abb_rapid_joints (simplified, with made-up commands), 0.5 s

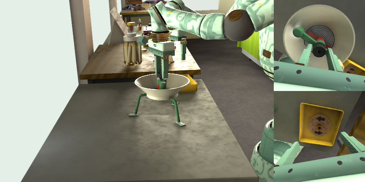R joints 24 32 -9 109 143 165 100, 422 -325 154, 0 0 -100, 42 -91 0, 110. L joints 66 -5 -60 58 89 -121 113, 530 -21 161, 0 0 -100, 35 -94 0, 39. Torso joints 353. Base. Camera 697 1125 494, -6 -94 -32, -100 8 -5
T_ROB_R: MoveAbsJ [23.9,31.6,-9.4,109.4,143.1,164.8,100.5], v10, fine, tool0;
T_ROB_R: g_MoveTo 110.0;
T_ROB_L: MoveAbsJ [66.2,-4.6,-60.4,58.2,88.7,-120.5,113.5], v10, fine, tool0;
T_ROB_L: g_MoveTo 39.2;
Set_torso [353.2];
Set_base [0.0,0.0,0.0];

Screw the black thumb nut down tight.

T_ROB_L: MoveAbsJ [65.9,-4.6,-59.9,58.4,88.6,-121.1,153.4], v10, fine, tool0;
T_ROB_L: g_MoveTo 0.2;
Set_base [-0.2,0.1,0.0];
